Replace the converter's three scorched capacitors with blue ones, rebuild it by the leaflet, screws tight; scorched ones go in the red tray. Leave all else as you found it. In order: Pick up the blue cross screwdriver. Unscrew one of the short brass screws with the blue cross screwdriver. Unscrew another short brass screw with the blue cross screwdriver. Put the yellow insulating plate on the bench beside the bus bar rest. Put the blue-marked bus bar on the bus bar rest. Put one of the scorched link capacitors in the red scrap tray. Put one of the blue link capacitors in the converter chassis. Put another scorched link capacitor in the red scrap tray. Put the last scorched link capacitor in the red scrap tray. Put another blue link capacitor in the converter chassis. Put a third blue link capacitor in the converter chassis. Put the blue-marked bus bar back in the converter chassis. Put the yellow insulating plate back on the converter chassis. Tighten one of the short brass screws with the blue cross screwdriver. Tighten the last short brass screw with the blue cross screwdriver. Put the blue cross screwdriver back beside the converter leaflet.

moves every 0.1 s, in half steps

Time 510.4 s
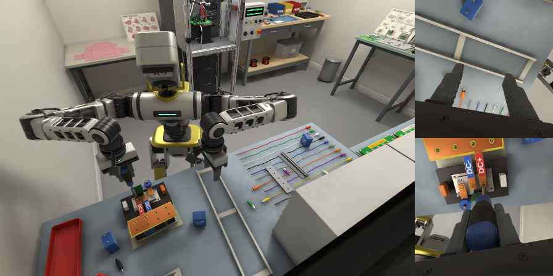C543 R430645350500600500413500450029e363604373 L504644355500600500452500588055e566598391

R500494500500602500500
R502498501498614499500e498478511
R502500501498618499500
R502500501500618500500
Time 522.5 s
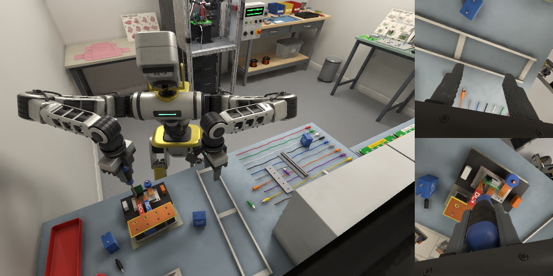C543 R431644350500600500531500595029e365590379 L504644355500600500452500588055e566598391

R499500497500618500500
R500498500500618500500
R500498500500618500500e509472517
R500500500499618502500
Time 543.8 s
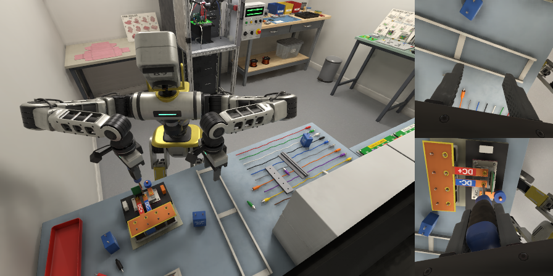C543 R437645354500600500436500577029e368594375 L504644355500600500452500588055e566598391

R501498498498618499500
R500500500498618499500e504472516
R500500500500618500500
R501498498500618500500
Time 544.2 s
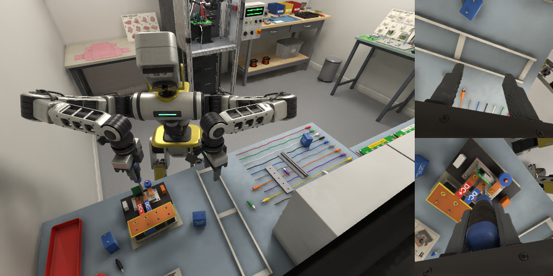C543 R437645353500600500521500598029e369588378 L504644355500600500452500588055e566598391

R501500498500618500500e509470517
R498500499500618500500
R498498499498618499500
R500498500498618499500e513466522
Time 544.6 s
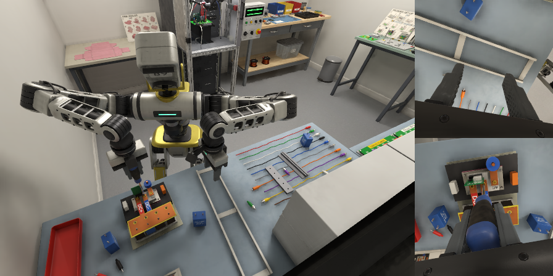C543 R437645353500600500584500554029e371582381 L504644355500600500452500588055e566598391

R500500500500618500500
R498500499500618500500
R498500499500614500500
R499504502500596500500e520472521
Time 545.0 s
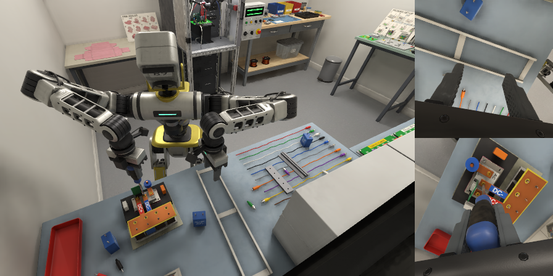C543 R436645353500600500591500459029e374575386 L504644355500600500452500588055e566598391

R500508500500572500500
R500506500500540500500
hold
hold
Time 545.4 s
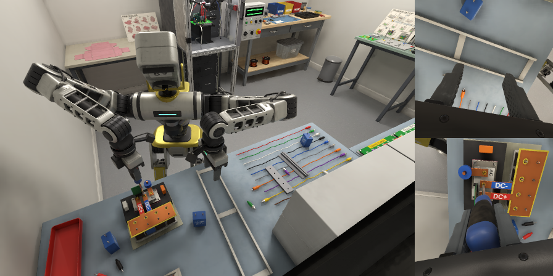C543 R436646353500600500572500430029e376572388 L504644355500600500452500588055e566598391

hold
R500502500500450500500
R501502498500400500500
R501502498500384500500
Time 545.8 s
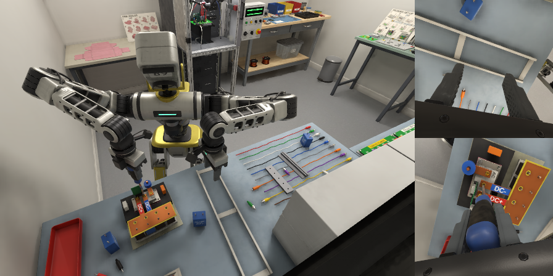C543 R437646353500600500592500460029e374576386 L504644355500600500452500588055e566598391

R501502498500382500500e483530478
R500502500500382500500
R500502500500382500500
R500502500500382500500e485530482
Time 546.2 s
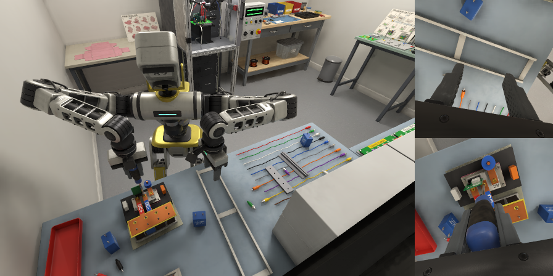C543 R437646353499600500589500546029e371582381 L504644355500600500452500588055e566598391

R500502500501382498500
R500502500500382500500
R500502500500382500500e489528487
R500502500501382498500
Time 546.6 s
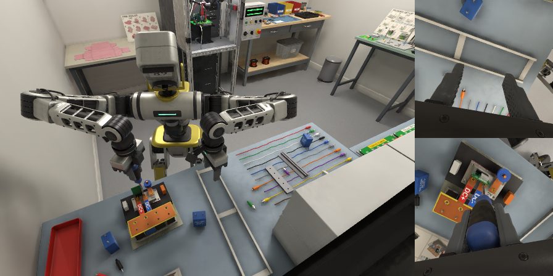C543 R437646354499600500520500598029e369589377 L504644355500600500452500588055e566598391

R500502500501384498500e491526488
R500502500500384500500
R499502502500382500500
R498502499501382498500e492526490
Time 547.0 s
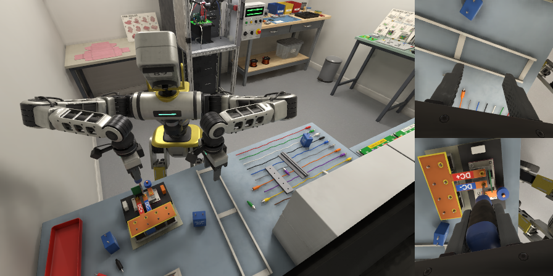C543 R437646354499600500445500584029e368594374 L504644355500600500452500588055e566598391

R498502499501384498500
R498502499500384500500
R500502500500384500500e499524490
R498502499500384500500
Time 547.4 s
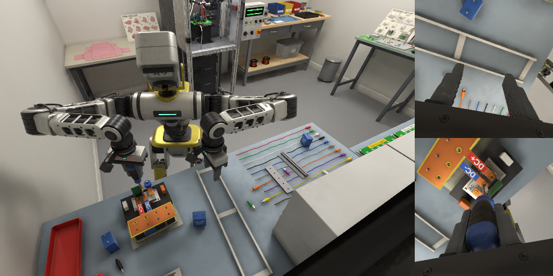C543 R436646354500600500400500500029e367600372 L504644355500600500452500588055e566598391

R498502499500382500500
R499502497500382500500e501520491
R499502497500392500500
R501502498500434500500
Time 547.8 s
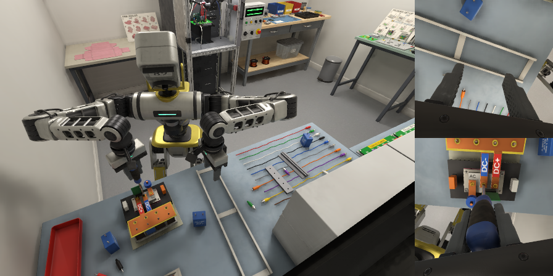C543 R436646354500600500429500430029e367604370 L504644355500600500452500588055e566598391

R500502500500476500500
hold
hold
R501498498500516500500
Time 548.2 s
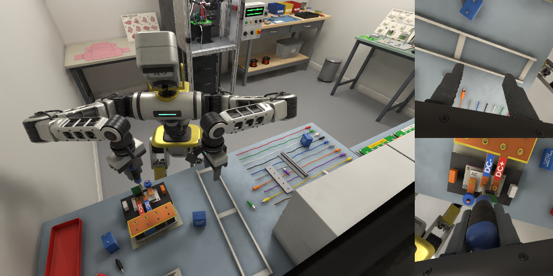C543 R436646354500600500444500417029e367605370 L504644355500600500452500588055e566598391

R501494498500538500500
R502492501500572500500e500480507
R501496503500602500500e498474511
R501498503500616500500
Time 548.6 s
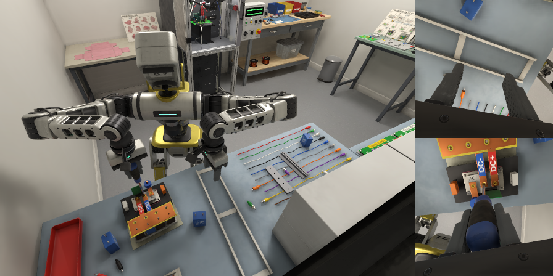C543 R436645354500600500411500455029e367601371 L504644355500600500452500588055e566598391

R500500500500618500500
R500500500500618500500e500474512
R503498499500618500500
R502498501498618499500
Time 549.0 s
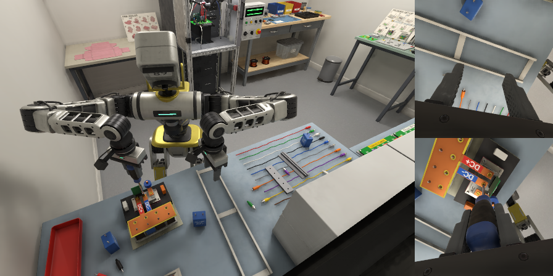C543 R437645354500600500409500542029e368596373 L504644355500600500452500588055e566598391

R500500500498618499500e501474514
R500500500500618500500
R501498498500618500500
R501498498500618500500e505472515
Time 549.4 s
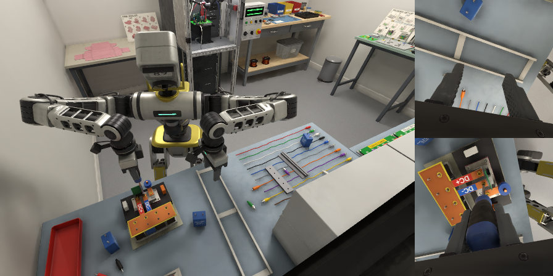C543 R437645353500600500476500597029e368591376 L504644355500600500452500588055e566598391

R500500500500618500500
R500500500500618500500
R501500498498618499500e508470519
R499498497498618499500
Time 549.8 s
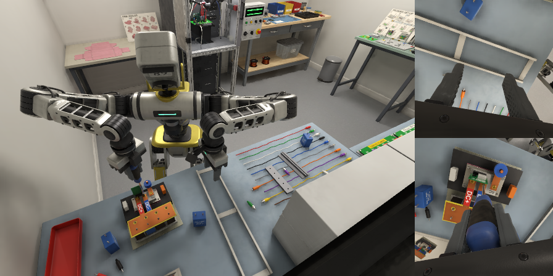C543 R437645353500600500561500579029e370585380 L504644355500600500452500588055e566598391

R500498500500618500500
R500500500500618500500e515468521
R498500499500618500500
R498498499500618500500
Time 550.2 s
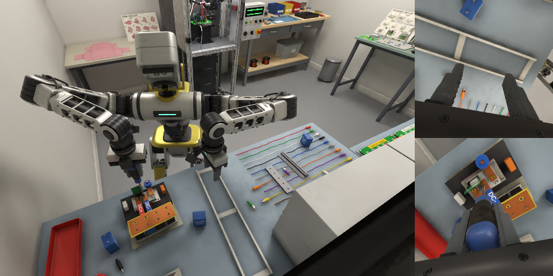C543 R437645353500600500600500501029e372578384 L504644355500600500452500588055e566598391

R498500499500614500500e519466523
R500504500500596500500
R499508502500572500500
R499508502500540500500
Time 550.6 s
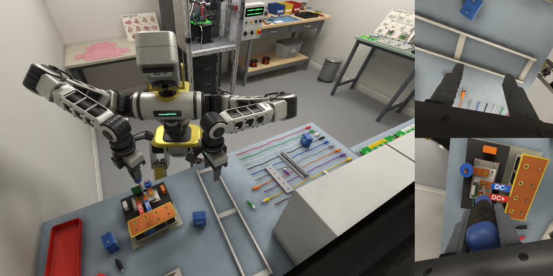C543 R436646353500600500576500434029e376572388 L504644355500600500452500588055e566598391

hold
hold
hold
R501502498500450500500
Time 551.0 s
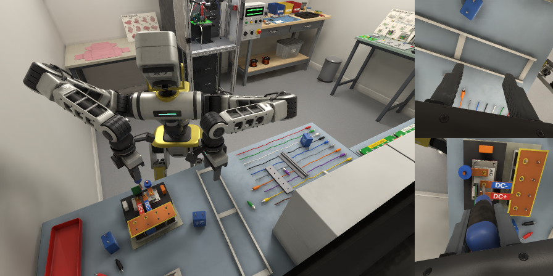C543 R436646353500600500571500430029e376572389 L504644355500600500452500588055e566598391

R501502498500400500500
R501502498500382500500e481532477
R501502498500382500500
R501502498500382500500
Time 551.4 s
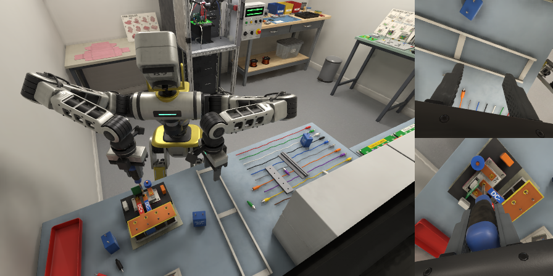C543 R437646353500600500600500492029e373578384 L504644355500600500452500588055e566598391

R500502500500380500500
R500502500501380498500e485530482
R500502500501382498500
R500502500500382500500
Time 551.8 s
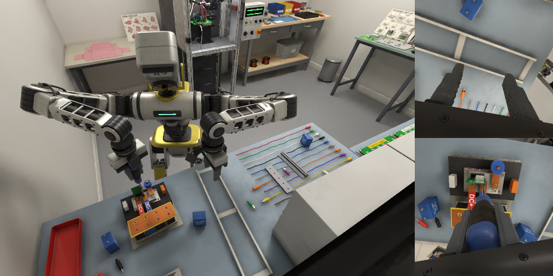C543 R437646353499600500560500580029e370585379 L504644355500600500452500588055e566598391

R500502500500382500500e489528487
R500502500501382498500
R500502500501384498500
R500502500501384498500e491526488
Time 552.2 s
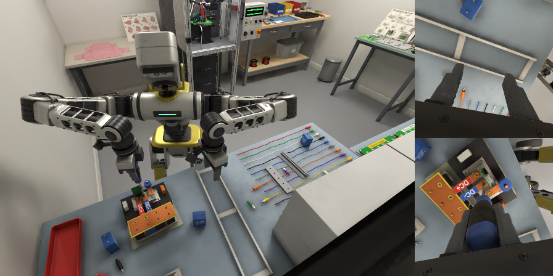C543 R437646354499600500476500597029e369591376 L504644355500600500452500588055e566598391

R499502502501382498500
R499502502498382499500
R500502500501384498500e495524490
R498502499501384498500
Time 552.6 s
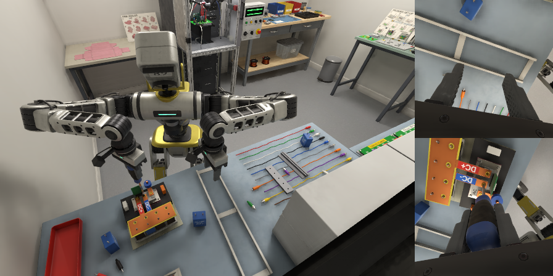C543 R437646354500600500410500543029e368597373 L504644355500600500452500588055e566598391

R498502499500382500500
R500502500500382500500e499524490
R499502497500384500500
R499502497500384500500
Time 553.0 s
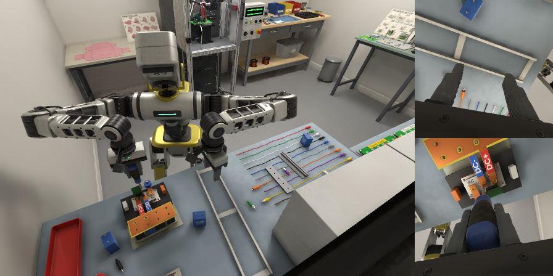C543 R436646354500600500410500456029e367602371 L504644355500600500452500588055e566598391

R499502497500392500500e502518492
R501502498500432500500
R500502500500476500500
hold
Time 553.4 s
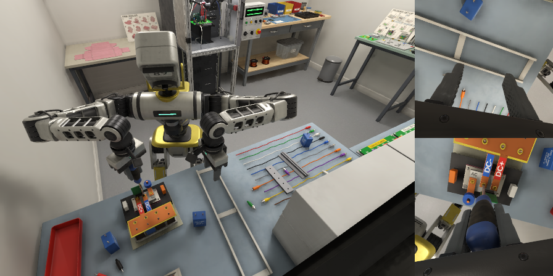C543 R436646353500600500444500417029e367604370 L504644355500600500452500588055e566598391

hold
R500498500500516500500
R500492500500538500500
R500492500500572500500
